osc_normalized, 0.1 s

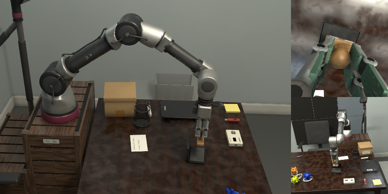R 916 -235 145, -1 0 -100, -13 -99 0, 28. Camera 671 -1675 1184, 0 85 -52, 100 2 3

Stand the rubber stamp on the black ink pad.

[-0.004, -0.001, -0.093, 0.000, 0.000, 0.000, 0.64]
